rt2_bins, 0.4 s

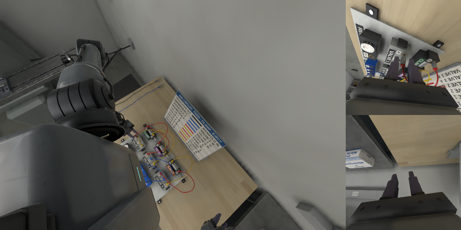R 299 -276 216, 68 1 -73, -18 97 -16, 31. L -1 330 87, 23 -41 -88, 87 49 0, 26. Base. Head 68 69. Camera 181 52 964, 14 34 -93, 93 -37 0

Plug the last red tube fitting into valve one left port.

0 128 128 128 128 128 128 172 128 128 128 128 128 128 254 128 128 128 128 128
